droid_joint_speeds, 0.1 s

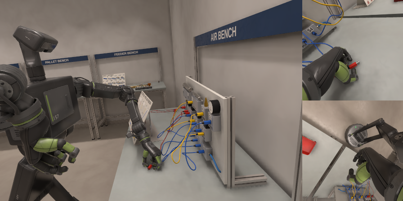R joints 90 88 -67 116 112 -96 -152, 374 -363 322, 67 28 -69, -73 11 -67, 15, tips 17 26 107, 17 68 108, 6 44 74, -10 40 66, -21 39 60. L joints 68 41 -108 99 -143 26 -110, 455 70 -5, -12 -29 -95, -90 43 -1, 15, tips 17 -26 105, 17 -68 107, 6 -43 74, -10 -40 66, -22 -40 60. Torso joints 460. Base. Camera 639 -694 554, -18 95 -25, 98 15 -11

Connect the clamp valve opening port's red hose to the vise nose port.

[0.00, 0.00, 0.00, 0.00, 0.00, 0.00, 0.00, 0.85, 0.000, 0.000, 0.000, 0.000, 0.000, 0.000, 0.000, 0.000, 0.000, 0.000, 0.000, 0.000, 0.000, 0.000, 0.000, 0.00, 0.00, 0.00, 0.00, 0.00, 0.00, 0.00, 0.91, 0.001, -0.021, -0.001, 0.000, 0.025, -0.001, 0.000, 0.000, 0.000, 0.000, 0.000, 0.000, 0.000, 0.000, 0.000, 0.000, 0.000, 0.000, 0.00]
